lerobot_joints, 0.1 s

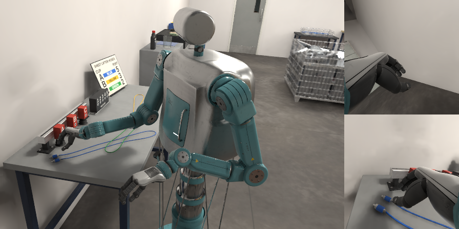R joints 14 12 -15 86 -44 -67 109, 543 -353 885, 59 -12 -80, 20 -94 29, 30, tips 15 24 124, 21 69 126, 4 69 125. L joints -21 13 -16 134 -37 -49 57, 400 219 975, 57 -4 -82, -78 -35 -53, 30, tips 15 -24 124, 21 -69 126, 4 -69 125. Torso joints 404. Base. Camera 622 900 1615, -43 -80 -42, -89 45 6
{"right_j1.pos": 13.8, "right_j2.pos": 11.8, "right_j3.pos": -14.6, "right_j4.pos": 85.9, "right_j5.pos": -44.1, "right_j6.pos": -66.6, "right_j7.pos": 109.3, "right_grip.pos": 31, "right_thumb_x.pos": 15.0, "right_thumb_y.pos": 24.3, "right_thumb_z.pos": 124.1, "right_index_x.pos": 21.2, "right_index_y.pos": 69.3, "right_index_z.pos": 125.6, "right_middle_x.pos": 4.1, "right_middle_y.pos": 68.9, "right_middle_z.pos": 125.4, "left_j1.pos": -20.5, "left_j2.pos": 13.1, "left_j3.pos": -15.7, "left_j4.pos": 133.8, "left_j5.pos": -36.7, "left_j6.pos": -48.5, "left_j7.pos": 56.7, "left_grip.pos": 32, "left_thumb_x.pos": 15.2, "left_thumb_y.pos": -24.1, "left_thumb_z.pos": 124.2, "left_index_x.pos": 21.1, "left_index_y.pos": -69.2, "left_index_z.pos": 125.6, "left_middle_x.pos": 4.2, "left_middle_y.pos": -69.5, "left_middle_z.pos": 125.0, "t1.pos": 403.8, "forward.pos": 0.0, "left.pos": 0.0, "turn_left.pos": 0.0}

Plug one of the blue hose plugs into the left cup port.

{"right_j1.pos": 13.7, "right_j2.pos": 11.2, "right_j3.pos": -13.9, "right_j4.pos": 85.5, "right_j5.pos": -44.8, "right_j6.pos": -66.0, "right_j7.pos": 109.1, "right_grip.pos": 31, "right_thumb_x.pos": 15.1, "right_thumb_y.pos": 24.5, "right_thumb_z.pos": 124.3, "right_index_x.pos": 21.1, "right_index_y.pos": 68.9, "right_index_z.pos": 125.7, "right_middle_x.pos": 4.1, "right_middle_y.pos": 69.2, "right_middle_z.pos": 125.4, "left_j1.pos": -20.5, "left_j2.pos": 13.1, "left_j3.pos": -15.7, "left_j4.pos": 133.6, "left_j5.pos": -36.8, "left_j6.pos": -48.4, "left_j7.pos": 56.8, "left_grip.pos": 32, "left_thumb_x.pos": 15.3, "left_thumb_y.pos": -23.8, "left_thumb_z.pos": 124.6, "left_index_x.pos": 21.0, "left_index_y.pos": -68.9, "left_index_z.pos": 125.7, "left_middle_x.pos": 4.1, "left_middle_y.pos": -69.1, "left_middle_z.pos": 125.4, "t1.pos": 403.7, "forward.pos": -0.1, "left.pos": 0.1, "turn_left.pos": 0.0}
